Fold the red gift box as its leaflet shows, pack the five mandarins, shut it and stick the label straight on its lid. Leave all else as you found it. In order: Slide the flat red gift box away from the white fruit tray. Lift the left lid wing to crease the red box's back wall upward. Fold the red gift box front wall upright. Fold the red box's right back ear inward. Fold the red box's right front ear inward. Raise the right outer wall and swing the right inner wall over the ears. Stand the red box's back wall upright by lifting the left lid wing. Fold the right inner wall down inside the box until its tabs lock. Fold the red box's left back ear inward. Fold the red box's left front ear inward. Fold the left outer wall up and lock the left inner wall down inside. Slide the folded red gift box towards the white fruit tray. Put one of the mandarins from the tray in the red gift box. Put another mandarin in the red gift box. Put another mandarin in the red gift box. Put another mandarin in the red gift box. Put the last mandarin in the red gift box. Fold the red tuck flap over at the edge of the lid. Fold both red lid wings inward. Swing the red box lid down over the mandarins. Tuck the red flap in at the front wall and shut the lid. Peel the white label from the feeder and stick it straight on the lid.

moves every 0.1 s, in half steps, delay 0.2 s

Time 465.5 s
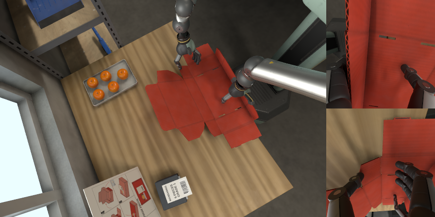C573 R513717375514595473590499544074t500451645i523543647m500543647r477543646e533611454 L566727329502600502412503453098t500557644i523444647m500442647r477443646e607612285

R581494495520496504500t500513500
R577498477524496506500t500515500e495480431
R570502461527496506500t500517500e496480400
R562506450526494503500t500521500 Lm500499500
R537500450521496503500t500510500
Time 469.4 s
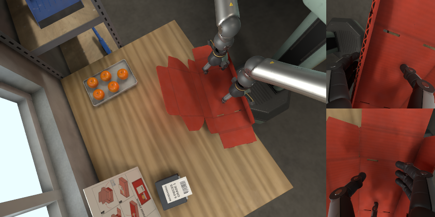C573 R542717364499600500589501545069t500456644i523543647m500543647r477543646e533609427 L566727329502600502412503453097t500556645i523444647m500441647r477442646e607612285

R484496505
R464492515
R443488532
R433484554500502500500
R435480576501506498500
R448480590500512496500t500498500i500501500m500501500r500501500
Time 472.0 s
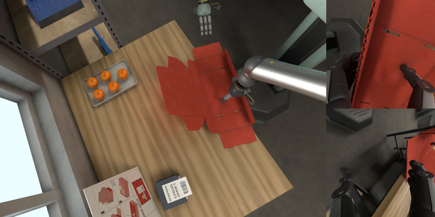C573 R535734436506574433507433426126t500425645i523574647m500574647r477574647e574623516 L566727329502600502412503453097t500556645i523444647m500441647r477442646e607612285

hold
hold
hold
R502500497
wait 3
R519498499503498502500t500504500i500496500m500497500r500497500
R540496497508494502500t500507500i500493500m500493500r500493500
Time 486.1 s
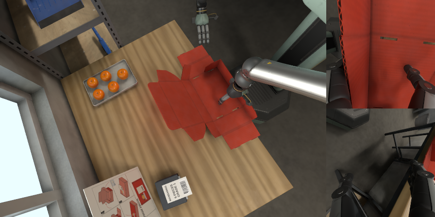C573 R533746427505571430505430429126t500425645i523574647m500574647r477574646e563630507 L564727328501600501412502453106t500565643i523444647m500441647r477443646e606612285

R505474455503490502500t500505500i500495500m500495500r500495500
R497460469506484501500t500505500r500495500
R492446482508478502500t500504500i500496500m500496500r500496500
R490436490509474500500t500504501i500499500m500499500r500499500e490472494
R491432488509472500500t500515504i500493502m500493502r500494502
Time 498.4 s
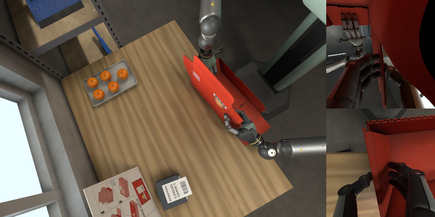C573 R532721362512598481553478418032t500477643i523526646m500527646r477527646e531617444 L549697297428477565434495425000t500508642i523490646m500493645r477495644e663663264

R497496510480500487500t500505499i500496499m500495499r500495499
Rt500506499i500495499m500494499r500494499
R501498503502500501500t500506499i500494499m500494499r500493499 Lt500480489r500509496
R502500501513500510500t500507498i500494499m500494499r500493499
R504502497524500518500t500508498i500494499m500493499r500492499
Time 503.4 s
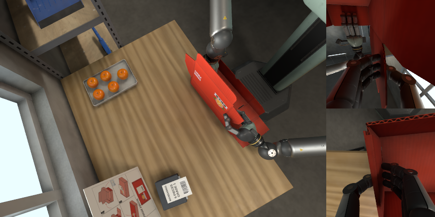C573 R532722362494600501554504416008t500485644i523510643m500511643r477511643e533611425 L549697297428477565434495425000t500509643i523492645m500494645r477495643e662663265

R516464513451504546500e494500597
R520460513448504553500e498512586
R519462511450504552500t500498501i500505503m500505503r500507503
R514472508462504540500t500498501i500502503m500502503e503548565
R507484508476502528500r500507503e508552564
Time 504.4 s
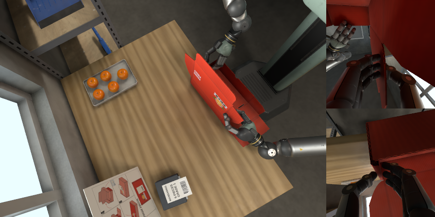C573 R535711365446570453554486417011t500482645i523511647m500512647r477518646e533620457 L549697297428477565434495425000t500509643i523492645m500494645r477495643e662663265

R502510501m500496500e502518508
R502512501i500496500m500495500e502520508
R499510502t500502499i500499499m500499499r500499500e503514506
Rt500507498i500498499m500498499r500497500e502508505
Rt500511496i500496498m500496498r500495499
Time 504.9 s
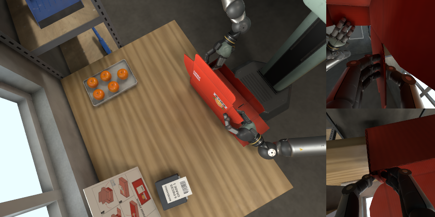C573 R535714365446570453554486417008t500482645i523505647m500507647r477518646e533624459 L549697297428477565434495425000t500509643i523492645m500494645r477495643e662663265

R502500501i500496498m500495498
Rt500510497i500494498m500494498r500496499
Rt500507497i500496498m500495498r500498499 Lt500484492i500512495m500509496r500508496
R504498500t500502499i500499499m500498499r500501500 L503500499t500495498i500504499m500503499r500503499
R503496499t500499500i500501500m500501500r500502501 L504500497t500501500i500499500m500499500r500499500
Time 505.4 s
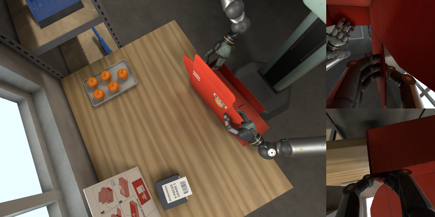C573 R535714365446570453554486417005t500485644i523505647m500508647r477513645e534624460 L549697297428477565434495425000t500509643i523492645m500494645r477495643e662663265

R502494501t500499500r500503501 L505500498498500499500
Rt500499500i500501500m500501500r500503500 L505500498494500494500m500499500r500499500
R502496501t500499500i500501500m500501500r500503500 L515500494484502484500t500500499i500499500m500499500r500499500
R500494500i500501500 L525502489472506473500t500502499i500497500m500497500r500497500
R501488498504498497500t500496500i500504500m500504500r500505501 L535508483461508462500t500508500i500492500m500491500r500491501e532390451
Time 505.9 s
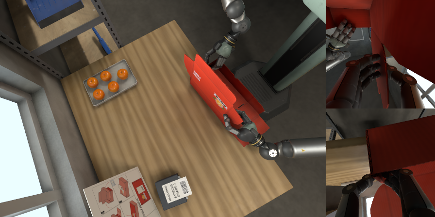C573 R535713365446570453554486417009t500483644i523507647m500510647r477516646e534624460 L550697296427485567433495426002t500512644i523490646m500492645r477494644e664657261

R497480498510498494500t500492500i500511500m500511500r500508501 L537512482455508457500t500504501i500498501m500497501r500496502e530384459
R490468494519496486500t500488501i500517500m500515500r500512501 L537518479451510452500t500505501i500496501m500495501r500494502e514392471
R482456492530494480500t500487500i500519500m500516500r500513500 L531528474449512449500t500507501i500495501m500493501r500492502e491404483
R484452484538494473500t500486500i500517500m500515500r500513500 L524540470447512448500t500511501i500491500m500490500r500489501e463420493
R492458473542496466500t500486500i500515500m500513500r500513500e499426410 L516548468449510449500t500512501i500488500m500488501r500487501e432430503
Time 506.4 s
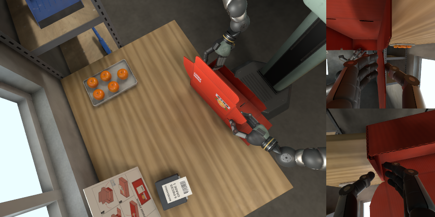C573 R533707363455580461556491418032t500473645i523521647m500523647r477528647e532617453 L560704291438541567425494434015t500518644i523484647m500485646r477486646e670629252

R505474457541498459500t500486500i500513500m500513500r500513500e504446395 L510544469456508455500t500513500i500487499m500487500r500487500e425448507
R519490442540498453500t500487500i500512500m500512500r500512500e510474380 L505534475465508464500t500512500i500487500m500487500r500487500e427462512
R529514440532498458500t500492500r500508500e516500381 L503524486476504477500t500513500i500487500m500487500r500487500
R526534448523500467500t500496500r500503500e522506391 L501510494486502488500t500513500i500488500m500488500r500487500
R520556468514500478500t500499500r500499500e518518423 Lt500513500i500488500m500488500r500487500
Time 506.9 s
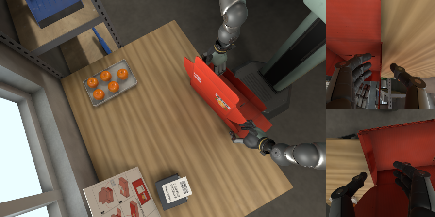C573 R536704352490599493558500418067t500456645i523541647m500541647r477545647e534606425 L563716283464580548419499441050t500535645i523467647m500467647r477467647e655616253

R511570483 Lt500509500m500491500
R507572495501500498500r500497500
R503564499500500500500r500498500
R503552499
R502542501
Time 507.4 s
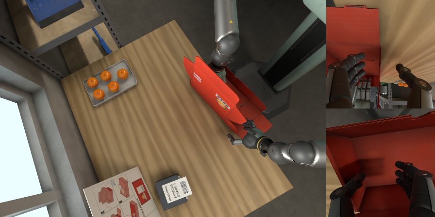C573 R539721346500600500558500418070t500455645i523542647m500542647r477543647e536615412 L563716283466582546419500441073t500546645i523455647m500455647r477455647e653615254

R501528503
R501518503
Rm500501500
R500510504i500502500r500501500
Rm500502500
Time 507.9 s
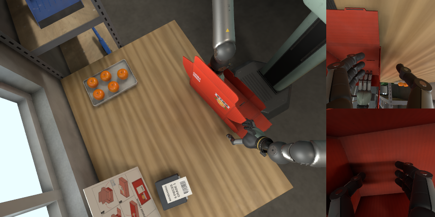C573 R539727346500600499558499418069t500455645i523542646m500542646r477542647e537619412 L563716283466582546419500441074t500547645i523455647m500455647r477455647e653615254

Ri500502500
Ri500503500
R500510504t500501500i500503501m500503501 L506500510500498500500
R500512504 L516502520500496500500
R500514504i500503501r500501501 L531504535500494500500
L543506551500492500500
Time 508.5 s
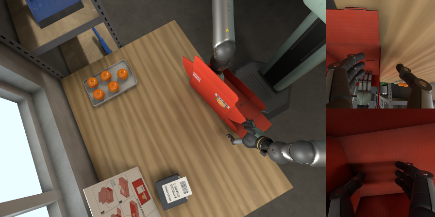C573 R539727346500600499558499419069t500455645i523542646m500542646r477543646e537619412 L564716284466582546419500441074t500547645i523455647m500455647r477455647e655616253

R501516503i500504501m500503501 L545504564500494500500
L539502570
Rm500504501r500502501 L523500577e499500497
Ri500505501 L505500578
Rr500502500 L484500574
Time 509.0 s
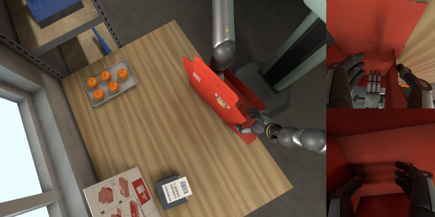C573 R539727346500600498558498419069t500455645i523542646m500542646r477542647e537619412 L575718299463582544422499437075t500548645i523455647m500455647r477455647e662617252

L470500566
Ri500506501m500505500 L474500547
Rr500503500 L485498524500500500500t500499500
L510502490
Ri500506501m500505501 L538504460t500499500
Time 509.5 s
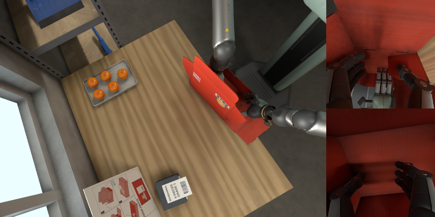C573 R539727346501600498558498419069t500455645i523542646m500542646r477543646e537619411 L571718315463582544422500437075t500548645i523455647m500455647r477455647e653619254

L562504434
R501516503i500507501m500504501 L577504419
Rr500502501 L585502417
L584498428
L581498461e594510509
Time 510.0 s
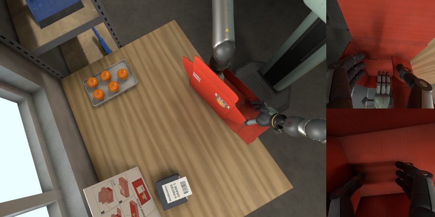C573 R539727346501600499558499419070t500455645i523542646m500543646r477543646e537619412 L585719300463582544422499437074t500547645i523455647m500455647r477455647e675619251

Rt500501500 L577500497e585514513
Ri500508501 L559504530
L532506557
L491506561
Ri500508501 L456506555
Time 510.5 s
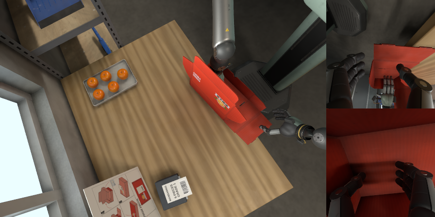C573 R539727346500600498558498419070t500456645i523542646m500543647r477543647e537619412 L604719297463582544422499437074t500547645i523455647m500455647r477455647e693621253

L435504530
Rm500503501 L431502501
Ri500509501r500501500 L432500478
L436498467t500501500i500498500m500499500r500499500e444496498
L440496480t500505500i500495500m500495500r500496500e443496500
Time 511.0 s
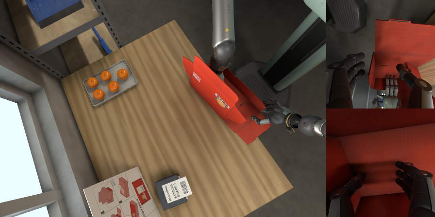C573 R539727346501600498558498419070t500456645i523542647m500543647r477543647e537619412 L591720305463582544422499437074t500547645i523455647m500455647r477455647e676623251

L442494502i500495500r500496500e443496503
L445494529i500496500r500497500
L448496549t500501500i500499500m500499500r500499500
Rt500499500i500510501m500503500 L452496553t500503500i500497500m500497500r500497500
L453496552t500507500i500494500m500494500r500493500
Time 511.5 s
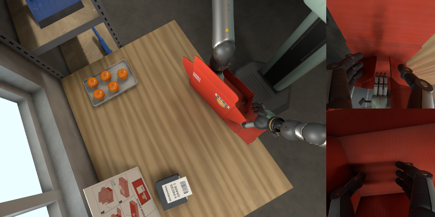C573 R539727346501600498558498419070t500456645i523542647m500543647r477543647e537619412 L575720305464582545422500437083t500551645i523450647m500450647r477449646e661622252

L458496547t500511500i500492500m500492500r500490500
Rr500501500 L461496545t500512499r500490500
Rr500500501 L468498537t500510499
Rr500500501 L473498528r500495500
Ri500511501r500500501 L481498517t500505499r500498499
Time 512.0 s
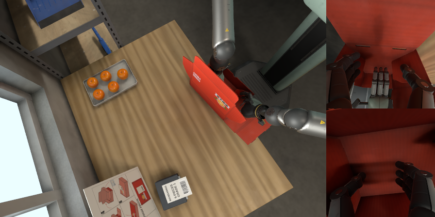C573 R539727346501600499558498419070t500456645i523542647m500544647r477543647e537619411 L564719317464582544422500437099t500560645i523443647m500443647r477440647e648624256

Rm500502501r500500501 L492500510
Rr500499500 L498500503t500502499r500501499
Rm500500501r500499500
Ri500511500r500500499 Lt500499500r500501500
Rm500499500 Lr500502500
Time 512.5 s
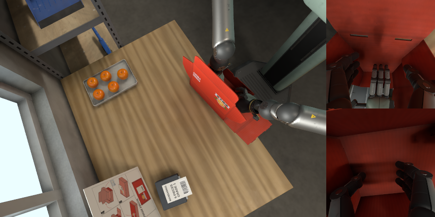C573 R539727346501600498558498419072t500456645i523543647m500545647r477543647e537619412 L561719321463582544422500437104t500564644i523443647m500443647r477439646e645625257

Lt500498501
Rm500499500 Lt500496501i500501500r500502501
Ri500507500 Lt500492501i500502500m500502500r500503501
Ri500506501m500498501r500500501 Lt500491501i500503500m500503500r500504501
hold
